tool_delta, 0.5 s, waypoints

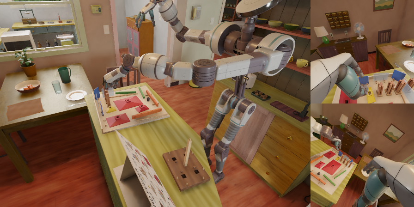R -67 295 1574, 0 100 0, -88 0 -47, 119, tips 21 -14 152, 30 130 154, 6 130 155. L -292 602 1068, -22 92 34, 82 -1 57, 17, tips 22 -32 153, 23 -82 154, 9 -55 92. Base. Camera 822, 1 56 83, 100 -2 0

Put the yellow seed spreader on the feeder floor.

R500500500500500500500t500500500 L466486641502506498502t499500500i499497500m500500501 B500500500
